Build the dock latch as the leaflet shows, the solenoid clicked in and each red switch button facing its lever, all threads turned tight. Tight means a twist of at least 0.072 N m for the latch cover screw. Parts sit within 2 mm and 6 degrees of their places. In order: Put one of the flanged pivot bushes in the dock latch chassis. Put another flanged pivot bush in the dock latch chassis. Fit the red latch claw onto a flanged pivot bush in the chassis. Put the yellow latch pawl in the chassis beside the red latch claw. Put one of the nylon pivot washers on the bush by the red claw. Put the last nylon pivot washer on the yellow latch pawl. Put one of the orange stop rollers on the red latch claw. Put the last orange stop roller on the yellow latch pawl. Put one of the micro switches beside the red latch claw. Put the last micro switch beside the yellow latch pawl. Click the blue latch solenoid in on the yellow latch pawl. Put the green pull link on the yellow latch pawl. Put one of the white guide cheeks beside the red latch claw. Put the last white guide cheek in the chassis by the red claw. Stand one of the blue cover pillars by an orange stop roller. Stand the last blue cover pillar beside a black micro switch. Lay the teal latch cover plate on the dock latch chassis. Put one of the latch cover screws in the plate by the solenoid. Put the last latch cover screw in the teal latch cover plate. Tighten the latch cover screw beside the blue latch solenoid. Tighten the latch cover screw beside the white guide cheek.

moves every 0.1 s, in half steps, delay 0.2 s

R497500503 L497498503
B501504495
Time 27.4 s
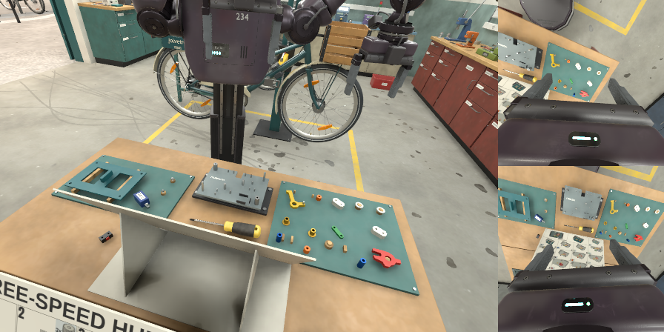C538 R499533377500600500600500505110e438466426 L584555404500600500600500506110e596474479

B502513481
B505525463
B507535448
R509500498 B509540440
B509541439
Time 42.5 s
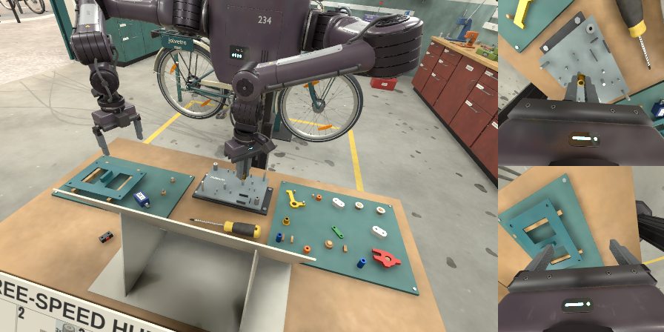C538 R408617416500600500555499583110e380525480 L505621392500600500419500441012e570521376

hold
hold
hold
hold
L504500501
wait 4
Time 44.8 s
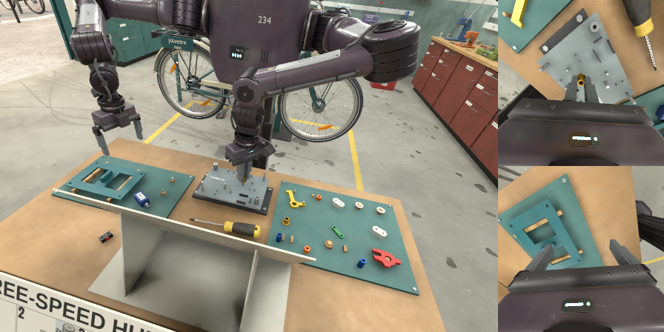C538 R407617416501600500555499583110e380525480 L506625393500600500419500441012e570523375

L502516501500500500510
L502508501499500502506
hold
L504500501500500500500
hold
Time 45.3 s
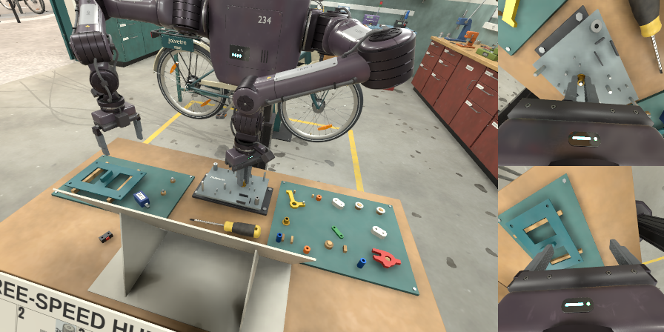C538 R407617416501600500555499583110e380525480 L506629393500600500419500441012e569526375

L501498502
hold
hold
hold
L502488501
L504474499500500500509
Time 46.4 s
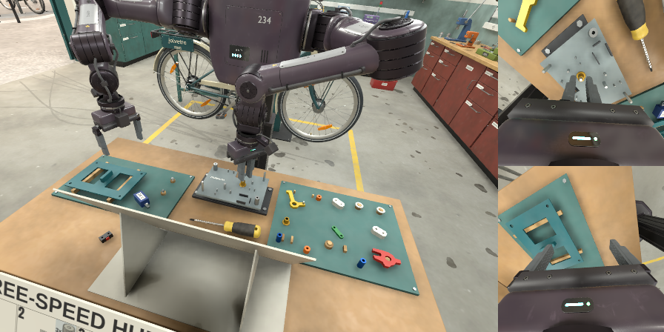C538 R407617416501600500555499583110e380525480 L508621391500600500419500441022e573522376

L580498428500504500500
L580500428500504500500
L577504431500504500500
L563516442
L548532458498502499500
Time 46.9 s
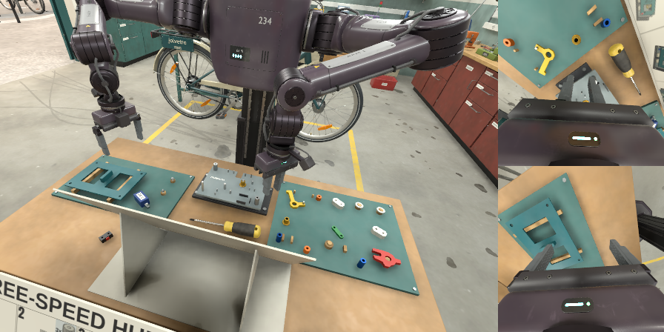C538 R408617416501600500555499583110e380526481 L528618372500600500417500444027e594517382

L525540478
L510538495
L502528501e486508492
L499516502500500500500
hold
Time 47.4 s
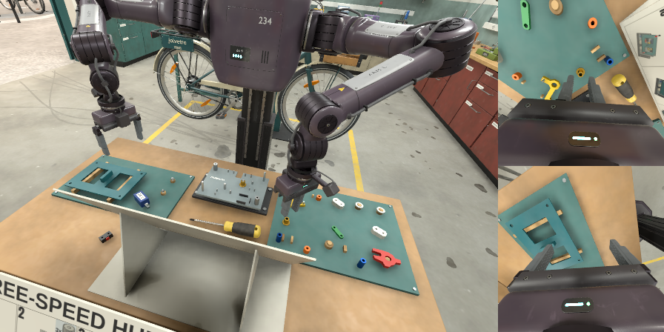C538 R408617416500600500555499583110e380526481 L539627362500600500416500446027e600521385

hold
hold
hold
L503510505
L503520505
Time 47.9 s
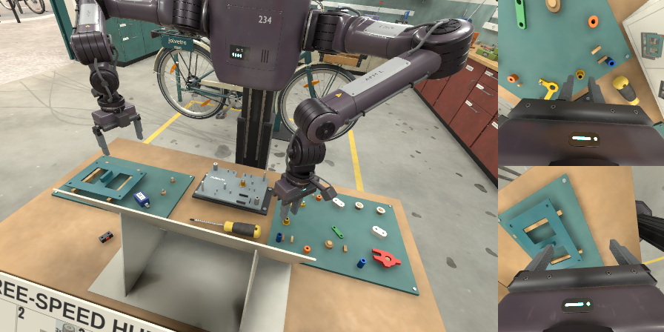C538 R408617416500600500555499583110e380525481 L539629362500600500416500446027e599522384

L503526505
L501526502
L501520502
L501512502
L501506502
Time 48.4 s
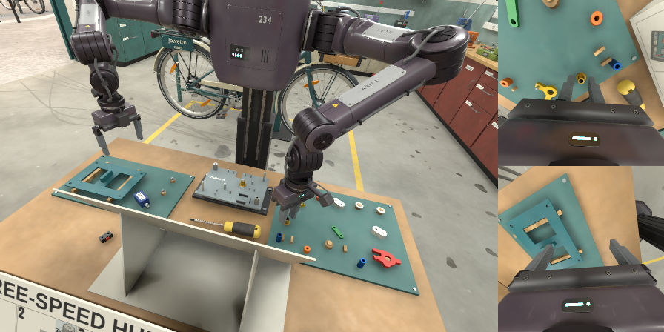C538 R408617416501600500555499583110e380525481 L539635363500600500416500446027e598524383

hold
hold
L501498502500500500482
hold
hold
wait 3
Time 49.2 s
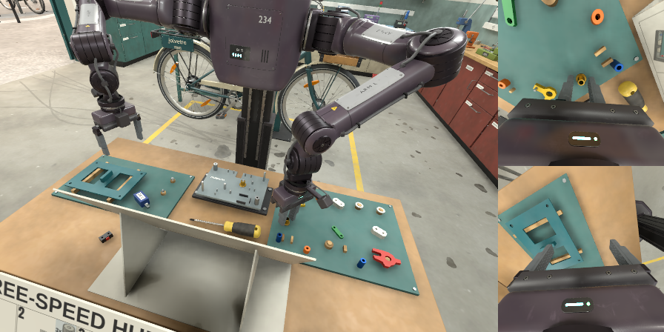C538 R408617416501600500555499583110e380525481 L539636363500600500416500446021e597525383

hold
L504500501500500500496
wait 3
L501490502
L501478502
L502458501
L502444501
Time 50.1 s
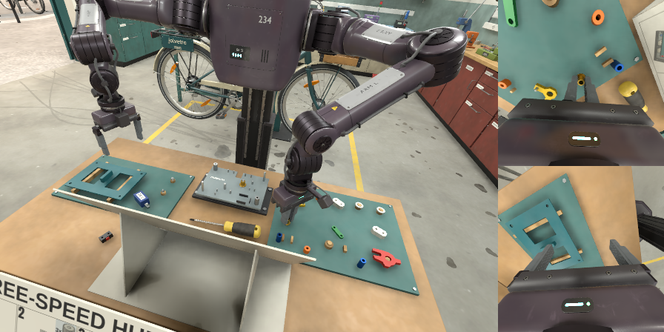C538 R408617416501600500555499583110e380525481 L539635363500600500416500446013e598525383

L497432503
L489428509e499466504
L460446523500504500500e476474491
L432472538500506500500e444486477
L418490544500506500500e429496471
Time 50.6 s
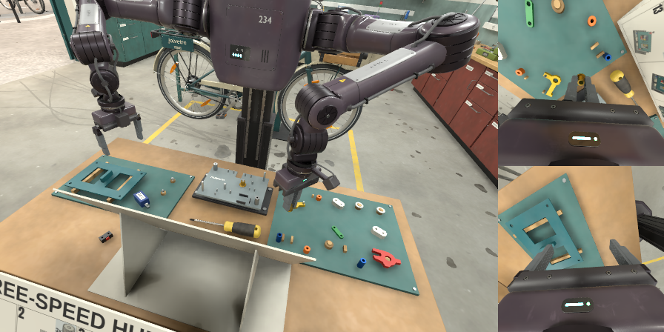C538 R408617416500600500555499583110e380525481 L538620364500600500416500446013e601518385

L413496547500506500500e423502471
L412500549500506500500e418504474
L415500548500506500500e415506479
L417498546499506502500e415506485
L422500546499506502500
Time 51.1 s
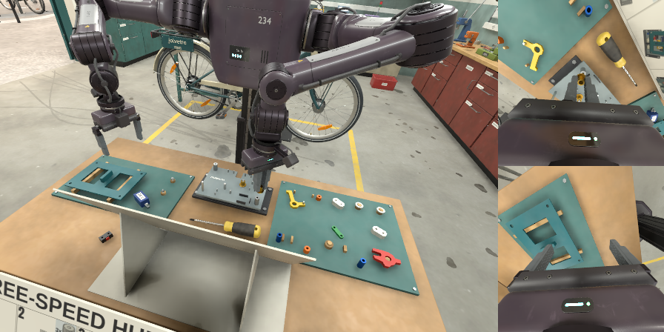C538 R407617416501600500555499583110e380526481 L515616375500600500413500451013e582516378

L432504538499506502500
L443508531
L467518519502502501500
L487524509
L499520504
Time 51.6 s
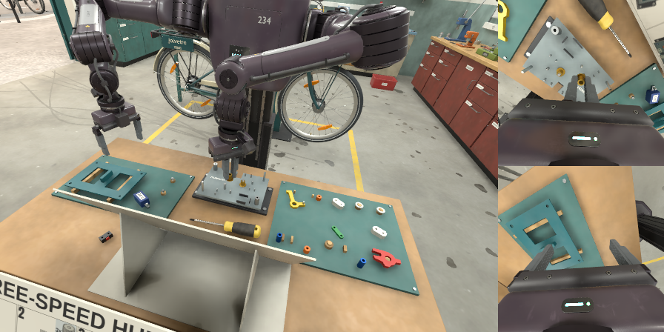C538 R407617417501600500555499583110e380526481 L494617386500600500411500455013e561519376

L503512503
hold
L502500501
hold
hold
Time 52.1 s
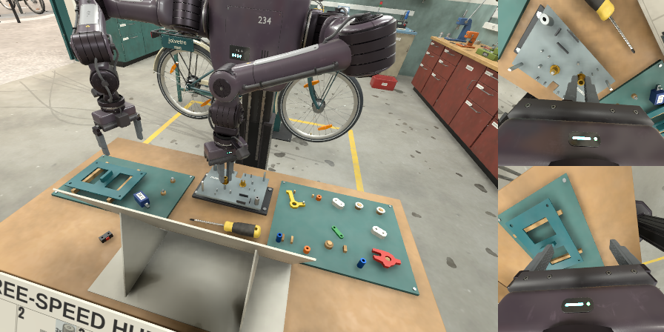C538 R408617416500600500555499583110e380526480 L492622387500600501410500455013e558522376

hold
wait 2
L503506503
L503510505
L503510505
L501508502
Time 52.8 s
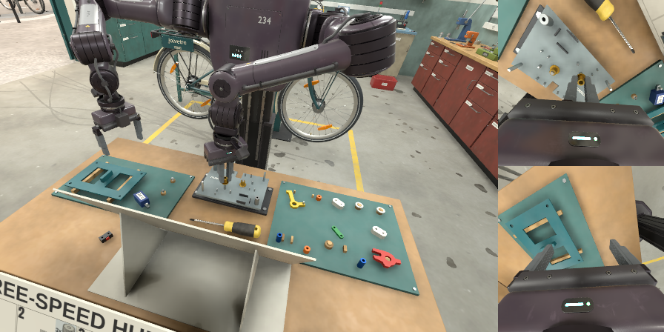C538 R407617416501600500555499583110e380526481 L492623387500600500410500455013e558522376

hold
hold
hold
L504510501
L504520501
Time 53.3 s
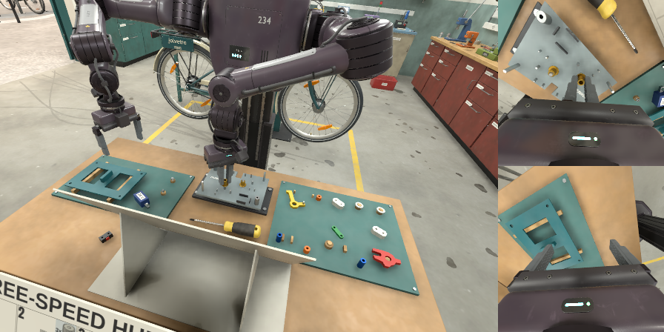C538 R407617416501600500555499583110e380526481 L492625387500600500410500456013e558523376

L502522501
L502516501500502500510
L503508503499502502506
hold
hold
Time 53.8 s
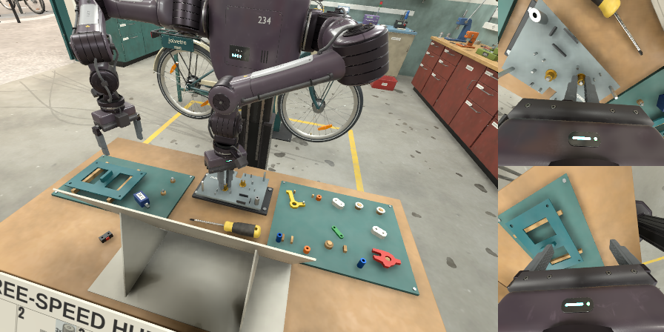C538 R407617416501600500555499583110e380526481 L492629387500600500410500456013e557526376

hold
hold
L502498501
hold
L502498501
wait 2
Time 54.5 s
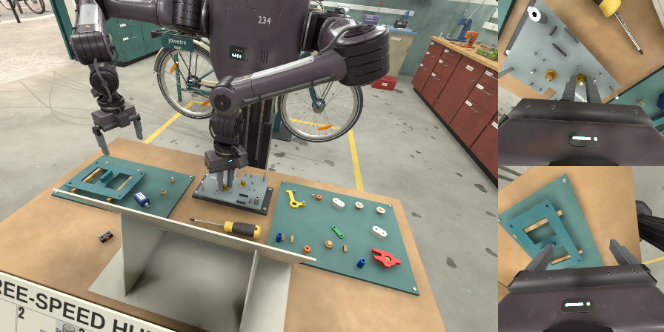C538 R407617416501600500555499583110e380526481 L492629387499600500410499456019e558526375

L501488502
L504474501498500499540
L514456496498498499540e508468502
L528446490500496500540
L558460473500494500540
L585482459500492500500
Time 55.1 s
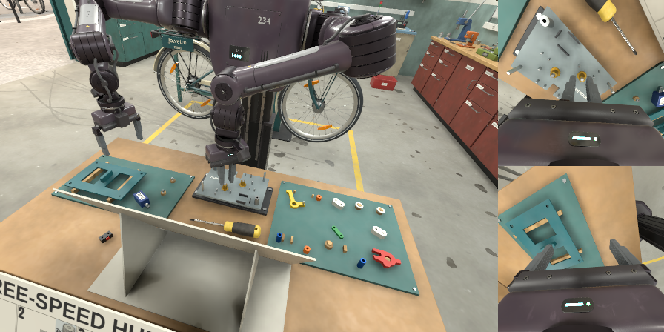C538 R407617416501600500555499583110e380526481 L494622386500600499411499455027e559522376

L598494452502490501500
L602500453502490501500
L600500453500490500500e583492523
L597498454499490498500
L599498454499490498500
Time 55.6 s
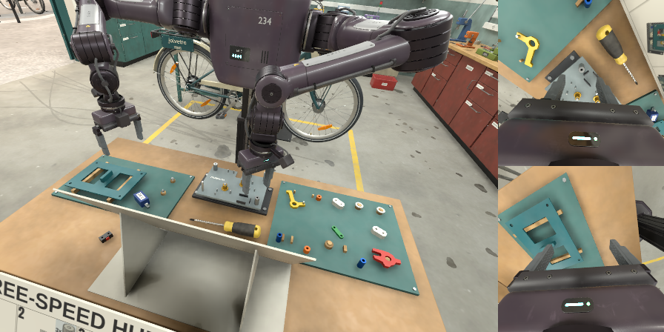C538 R408617416501600500555499583110e380526481 L518618375499600500415499448059e583518378

L600500453500490500500
L602500451500490500500
L602500451500490500500e554500535
L599500454500492500500e548496535
L597498454498492499500
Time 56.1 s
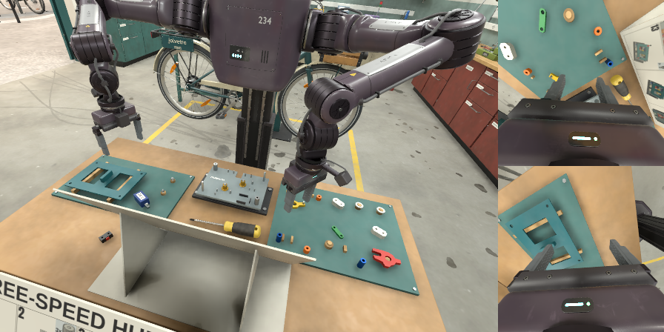C538 R408617416501600500555499583110e380526481 L545618361500600500420500440059e605518388

L598498452499490498500
L598498452501490498500
L600500453500490500500
L600500453498490499500
L597500454498490499500
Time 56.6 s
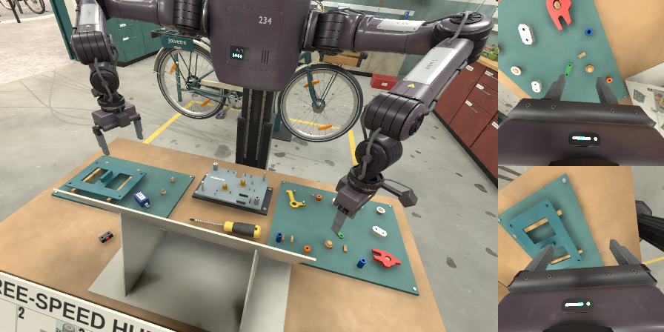C538 R408617416501600500555499583110e380526481 L572618348500600500426500433059e617518397

L593502455500490500500
L580514461500492500500
L560528472498494499500
L531538486499496498500e489522486
Re500494494 L509538497e489528486
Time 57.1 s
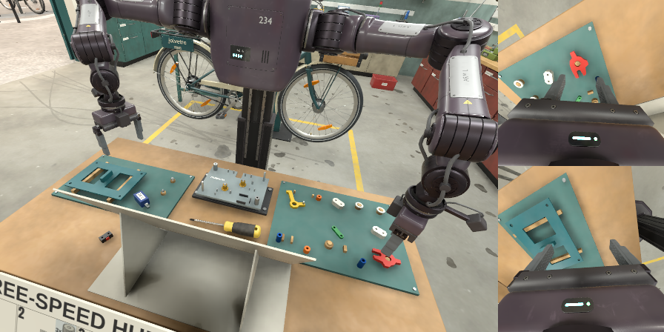C538 R408617416500600500555499583110e380526481 L597621335499600500432500427059e620521400

L499528502
L499516504
L499506504
L499500502
hold
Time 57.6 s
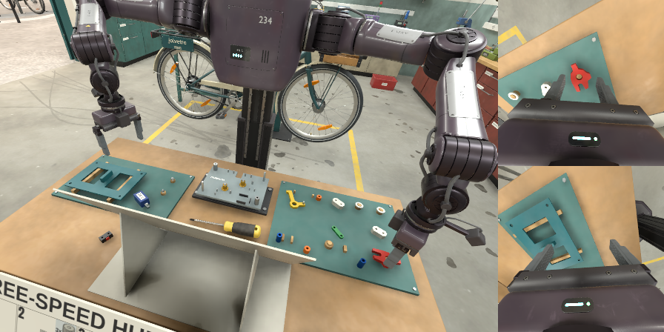C538 R408617416500600500555499583110e380525480 L600629334500600500433500426059e618526398

hold
hold
hold
L497498503
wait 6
L499508504
L498516506
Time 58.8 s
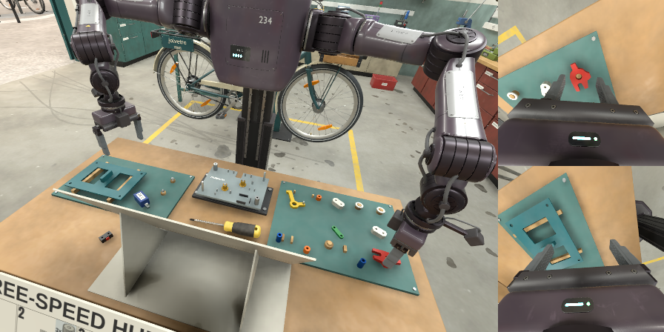C538 R408617416500600500555499583110e380525480 L599629334500600500433500426059e618526398

L498520506
L501522504
L501518502
L499510502
L499504502
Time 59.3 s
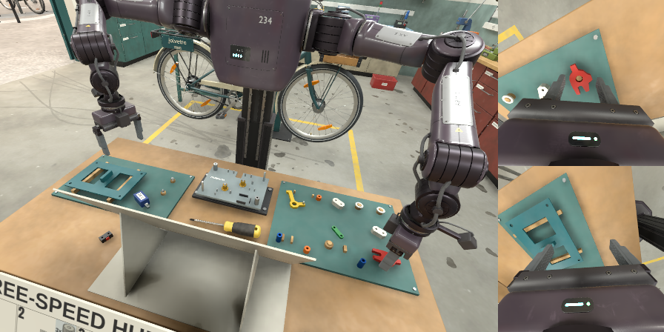C538 R408617416500600500555499583110e380525480 L599634335500600500433500426059e618528397

hold
hold
L499498502499500502475
hold
L501498502500500500500
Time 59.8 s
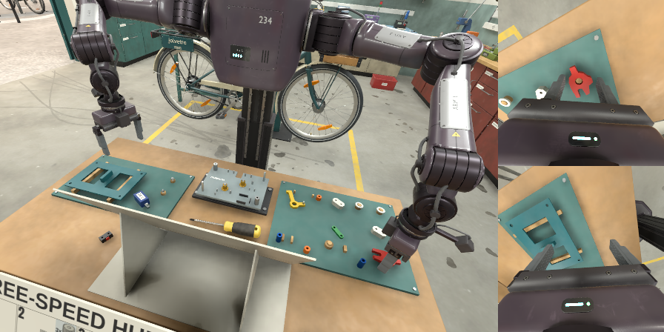C538 R408617416500600500555499583110e380525480 L599635335500600500433500426059e617528397

hold
hold
hold
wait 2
L499486502
L499472502
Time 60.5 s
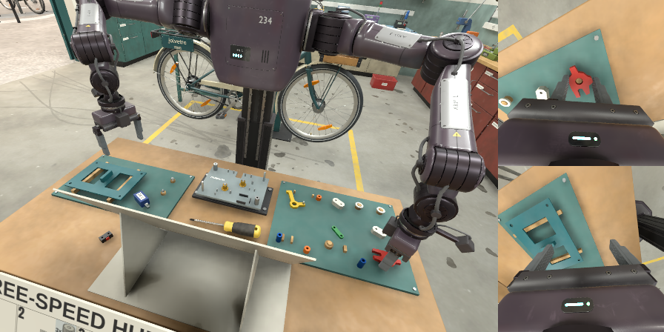C538 R408617416500600500555499583110e380525480 L599635335500600500433500426045e617528397

L499454502
L498438506
L481432515
L458440527
L435464543
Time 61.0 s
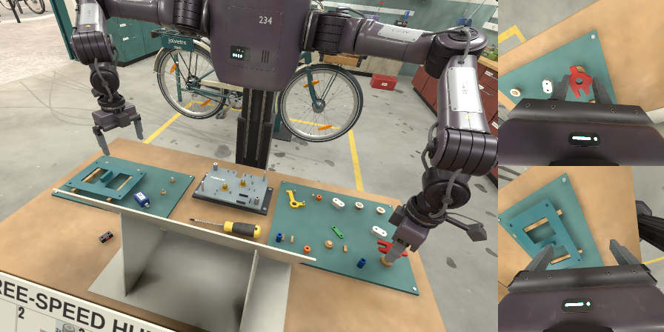C538 R408617416500600500555499583110e380525481 L599624335500600500433499426045e620525400

L418486553e498490499
L410498557
L408498558
L409498559
L412498557
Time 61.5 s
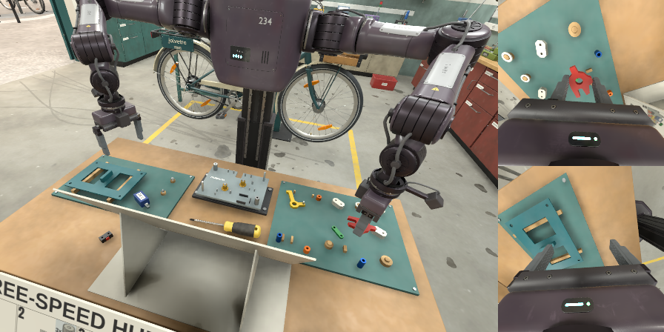C538 R408617416500600500555499583110e380526481 L578618348500600500433500426045e621522402

L411500559
L409500559e463494464
L409498559e454492459
L410498557e450496458
L411498559e442500458
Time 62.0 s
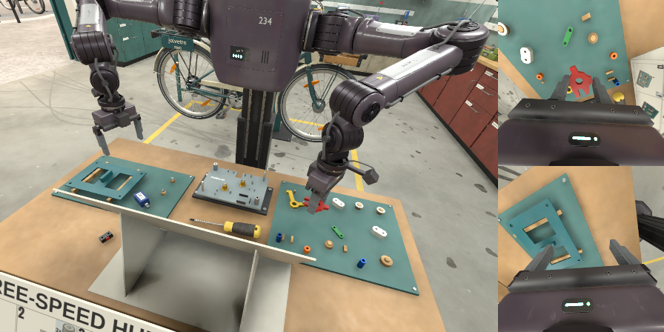C538 R408617416500600500555499583110e380525481 L553618363500600500433500426045e615522395

Re499496496 L412498557
L412498557
L410498557
L411500559
L414498556e407490470
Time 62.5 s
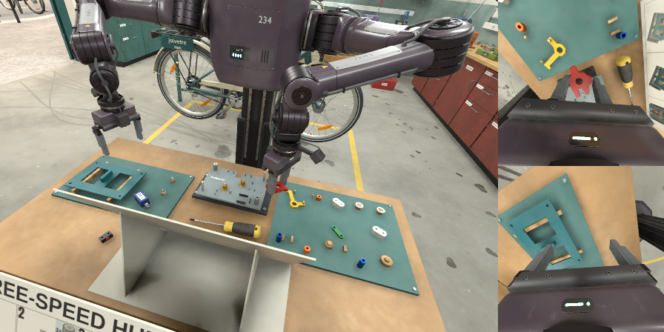C538 R408617416500600500555499583110e380525480 L528618379500600500433500426045e598521383

L425502549e408486479
L438506540e425500486
L462516528e452516492
L483524514e472516496
L498522506
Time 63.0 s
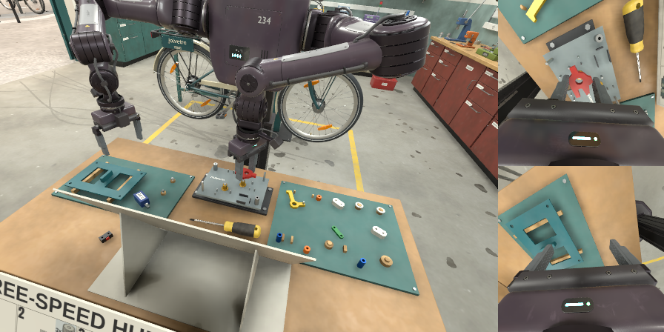C538 R407617417501600500555499583110e380525481 L506619392500600500433500426045e573521376

L501514502
L502506501
hold
hold
hold
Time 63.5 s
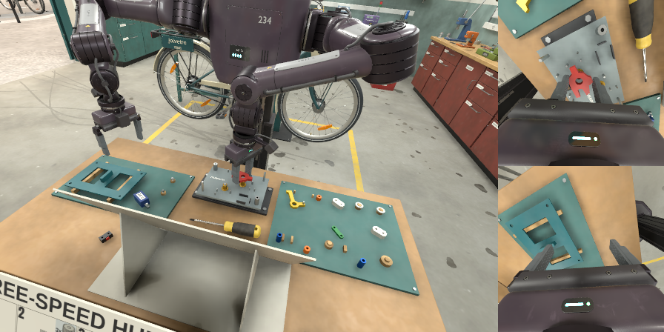C538 R408617416500600500555499583110e380525480 L505624392500600500433500426045e569524375

hold
hold
L504500501
L506500502
hold
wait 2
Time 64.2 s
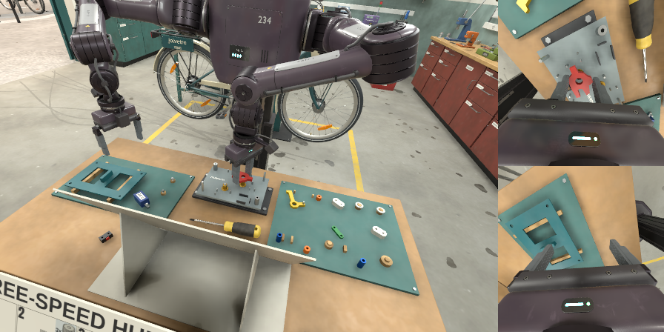C538 R407617416501600500555499583110e380525480 L505624392500600500433500426045e570524375

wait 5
L502504501
L502510501
L504512501
L504508501
L502506501
L501504502
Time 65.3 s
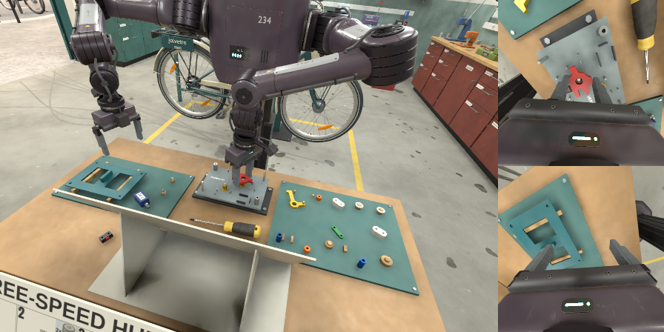C538 R407617416501600500555499583110e380525480 L505626392500600500433500426045e570525375

hold
hold
L504508501
L504516501
L504520501
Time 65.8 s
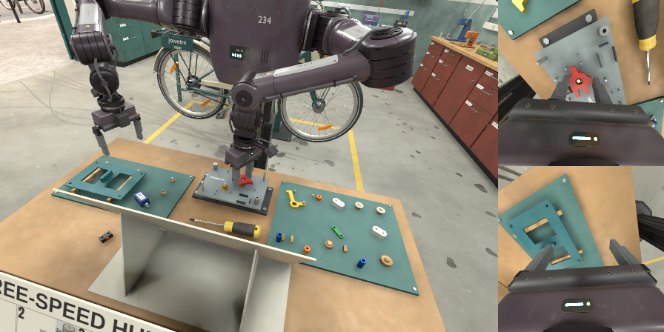C538 R407617416501600500555499583110e380525480 L505627392500600500433500426045e569526375

L504524501
L504524501
L504522501
hold
hold
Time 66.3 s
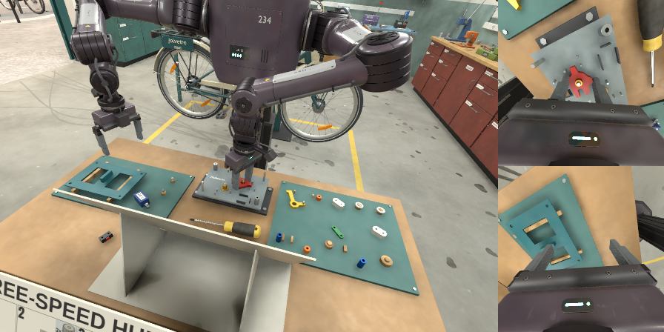C538 R407617417501600500555499583110e380525480 L505630392500600500433500426045e569528375

hold
L504508501
L504500501500500500510
L504498501500500500506
hold
hold
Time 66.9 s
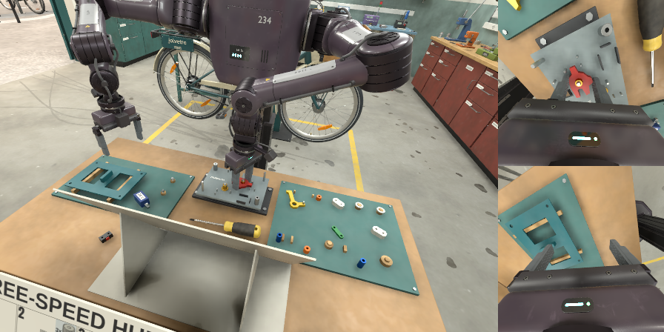C538 R407617416501600500555499583110e380525480 L505630392500600500432500426045e569528375

hold
hold
hold
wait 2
L501488502
L504474501
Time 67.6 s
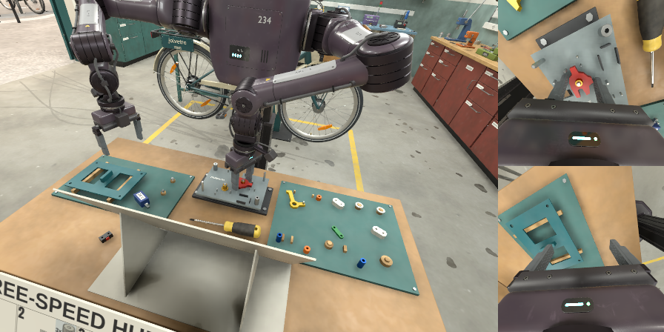C538 R407617416501600500555499583110e380525480 L505630392500600500432500426051e569528375

L511454499500502500500
L524444497500510500511
L556456486500528500500e559460511
L588478476500542500500e590468521
L606492473500550500500e603480531
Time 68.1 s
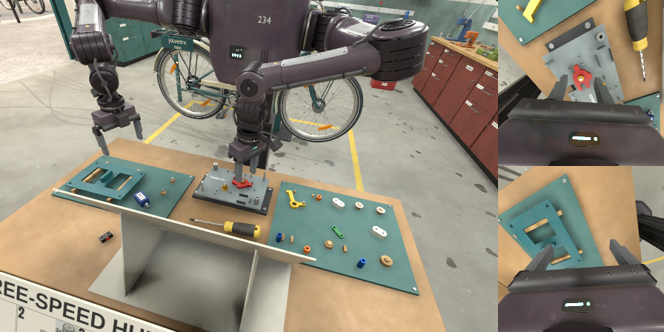C538 R407617416501600500555499583110e380525480 L509620391500600500428500431051e573523376

L610498472500552500500e603488541
L607500471500552500500e602492549
L602504474500552500500e590498554
L588516478500544500500
L568530483500534500500e552524536
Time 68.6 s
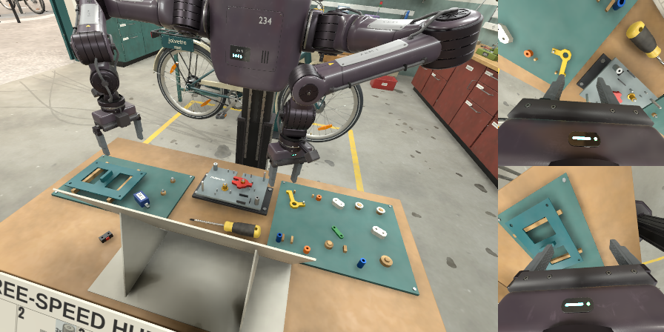C538 R408617416501600500555499583110e380525481 L538618383499600500404499472062e602517386

L536540490501518498500e523536513
L511542499499506498500e496528493
L499530502
L499516502
hold
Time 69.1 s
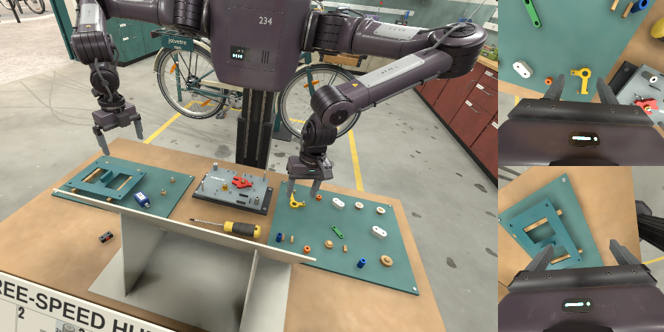C538 R408617416500600500555499583110e380525480 L549628380500600500400500492062e613523394

L501500502
hold
hold
hold
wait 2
L499500502
